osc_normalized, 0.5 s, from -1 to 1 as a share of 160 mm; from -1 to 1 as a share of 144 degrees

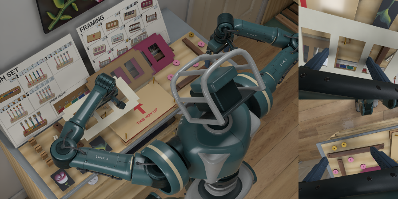R 310 -357 175, 0 0 -100, -1 100 0, 110. L 465 146 123, 20 0 -98, 1 100 0, 96. Base. Camera -326 666 1588, 39 -39 -83, -67 -74 3

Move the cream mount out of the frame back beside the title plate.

[0.000, 0.000, 0.000, 0.000, 0.000, 0.000, -1.00, 0.183, 0.715, 0.000, -0.002, 0.052, 0.000, -0.53, 0.000, 0.000, 0.000]
